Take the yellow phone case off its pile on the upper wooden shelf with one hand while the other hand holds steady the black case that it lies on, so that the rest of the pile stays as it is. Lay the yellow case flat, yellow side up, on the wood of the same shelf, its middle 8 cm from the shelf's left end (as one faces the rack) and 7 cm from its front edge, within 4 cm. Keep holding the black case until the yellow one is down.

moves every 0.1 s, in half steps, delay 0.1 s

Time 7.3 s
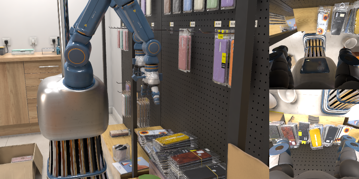C513 R517578559500600500473500596115t500428616i515570617m485570617e474459553 L507570643500600500527500404114t500572616i515429617m485429617e457459660

hold
R498504498498498498500 L503502493
R493510497497496495500 L509508482502500498500
R485520497496492489500 L519516462505500493500
R476532493496486482500 L529526441506500489500
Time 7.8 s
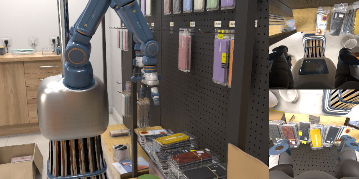C513 R516580558503600498471503596115t500428616i515570617m485570617e474459553 L509571640501600501527500404114t500572616i515429617m485429617e458460658

R472540491502482481500 L535532428505500487500
R472540493511480482500 L538532425505498485500
R473538495517480484500 L537530429505498487500
R474534493520482488500 L532528436506500489500
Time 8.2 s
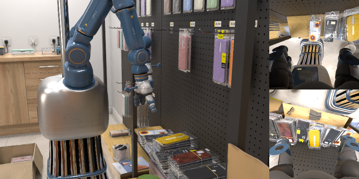C513 R510588557516599504458503591115t500428616i515570617m485570617e477461554 L516578625511599505528502404114t500572616i515429617m485429617e462465643

R478532492522484489500e492534420 L529526441506500489500
R482532493526486489500e489542416 L529526441506500489500
R482534493528486488500 L529526439506500489500
R480538494532488487500 L530528437505498487500
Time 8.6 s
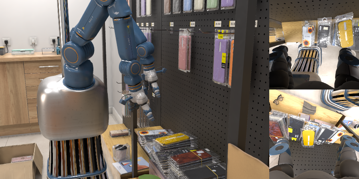C513 R506596555524594524448492585115t500428616i515570617m485570617e476468539 L523585611519598510528504404114t500572616i515429617m485429617e464474628

R480544494535490483500 L533530430505498487500
R482548493535492479500 L536532425505500487500
R489550494531496473500 L536534425505500485500
R493550497526502468500 L534536426505500485500
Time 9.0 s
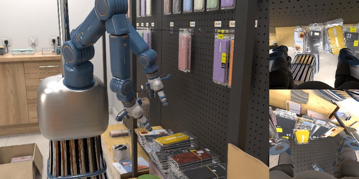C513 R502606554533581549440479577115t500428616i515570617m485570617e478482525 L531591596528595515530506405114t500572616i515429617m485429617e463486613

R500550500519510464500 L534536424507500486500e496580452
R504546501511516461500 L532534426507500486500e500584459
R507544503500520459500 L529532433505498485500
R505538503490524459500 L525526442505498485500
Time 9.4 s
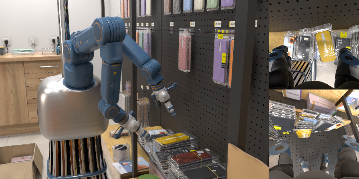C513 R502617554558562553441486580115t500428616i515570617m485570617e476505510 L538599579538590520531508405114t500572616i515429617m485429617e463504602

R502530502483526465500 L519522453506500489500
R502520502483522475500 L514516467504500491500
R502514502487516484500 L510510480501500494500
R500508502492508491500 L506504489
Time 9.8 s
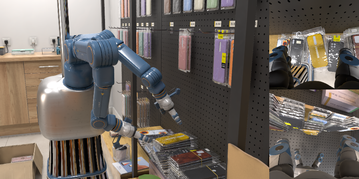C513 R503623555579551535455508589115t500428616i515570617m485570617e471524504 L542604570545586523532509406114t500572616i515429617m485429617e462520598

hold
hold
hold
R500504500 L500504500
R500518500e495518497 L500518500e498520498
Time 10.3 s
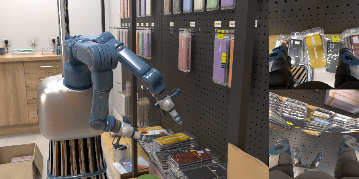C513 R503623555581550532457511590115t500428616i515570617m485570617e470528503 L542604569545586523532508406114t500572616i515429617m485429617e462522597

R500534500e495536497 L500534500502500500500e498536500
R498542500e500544498 L498544500e500542500
R500536500e500536500 L500534500e502534502
R500530500498500500500e500532498 L500532500e498530500
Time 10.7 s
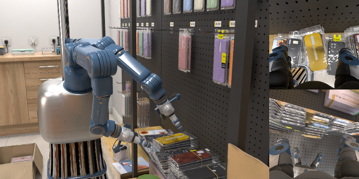C513 R503630555581550533457511590115t500428616i515570617m485570617e469534503 L542611569546586524532509406114t500572616i515429617m485429617e462529597

R500520500e500520500 L500520500e496520501
Re500508500 Le496508501
hold
hold
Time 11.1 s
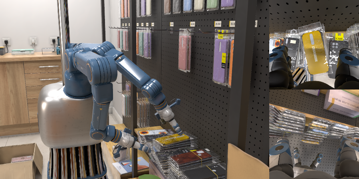C513 R503635555580550532457512589115t500428616i515570617m485570617e469539503 L542616569546586524532509406114t500572616i515429617m485429617e462534597

hold
hold
R511502504 L500502500t500499500i500501500m500501500
R522504510t500501500i500499500m500499500 L500502500t500498500i500503500m500503500
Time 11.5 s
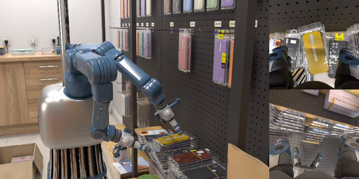C513 R503635555580550532457512589115t500428616i515570617m485570617e469539503 L542615569546586524532509406114t500572616i515429617m485429617e462533597

R536508515t500503501i500498501m500498501 L500504502t500498501i500501501m500501501
R547508521500502500500t500501500i500498500m500498500 L502506502t500497502i500502501m500502501
R551508522t500501500i500499500m500499500 L502508502t500496500i500504500m500504500
R551508520t500502501i500498501m500498501 L502508502t500498500i500502500m500502500
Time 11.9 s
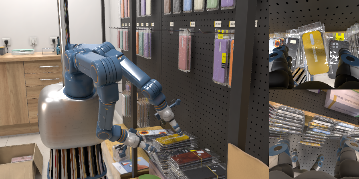C513 R511636558581550532457512590115t500430616i515569618m485569618e474541505 L542616569546586524532509406114t500570617i515431618m485431618e462534598

R542506516t500500499i500500499m500500499 L500506500t500501499
R533504514t500499499 L500506500t500497499i500503499m500503499
R522502508t500499499i500501499m500501499 L500506502500502498500
R513500504t500502500i500499500m500499500 L502506502i500503499m500503499
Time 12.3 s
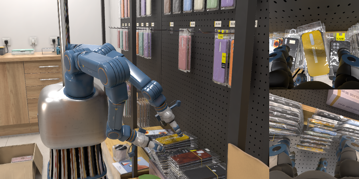C513 R520638562581550531458512590114t500431616i515567618m485567618e480542509 L543618569546586524532509406110t500567617i515434618m485434618e463536598

R505498503t500508500i500493500m500493500 L502506500t500499500i500499500m500499500
Rt500512500i500488500m500488500 L502506502t500497501i500502501m500502501
R500500500t500511500i500489500m500489500 L502504502t500499500i500502500m500502500
Rt500511500i500489500m500489500 L500504502i500501500m500501500
